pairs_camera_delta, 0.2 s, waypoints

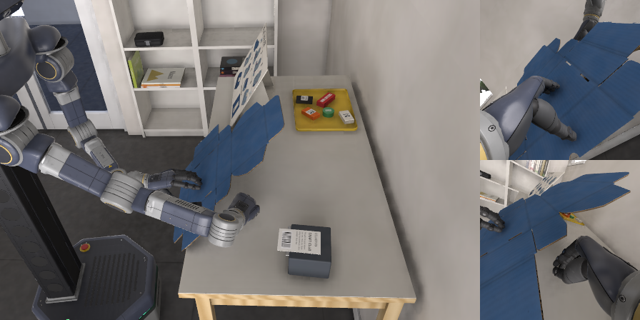R -5 162 1239, -3 42 91, 48 -79 38, 0, tips 15 37 124, 21 51 126, 4 50 125, -12 54 122, -28 53 109. L -176 117 1389, 79 45 41, -61 53 59, 96, tips 15 12 123, 21 -106 124, 3 -108 125, -13 -107 122, -28 -104 102. Base. Camera 1768, -5 -76 -65

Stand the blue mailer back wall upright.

R: position x=-9 y=-37 z=+48 rotation rx=+4.9 ry=-6.7 rz=-2.3 grip=+1 thumb thumb_x=+1 thumb_y=+17 thumb_z=-6 index index_x=-1 index_y=-9 index_z=-4 middle middle_x=+0 middle_y=-4 middle_z=-2 ring ring_x=+0 ring_y=-2 ring_z=+0 little little_x=+0 little_y=+0 little_z=+0 | L: position x=+2 y=+0 z=+1 rotation rx=+0.1 ry=-0.3 rz=+0.3 thumb thumb_x=+0 thumb_y=+0 thumb_z=+0 index index_x=+0 index_y=+0 index_z=+0 middle middle_x=+1 middle_y=+2 middle_z=+1 | base forward=+0 left=+1 turn_left=+0.0
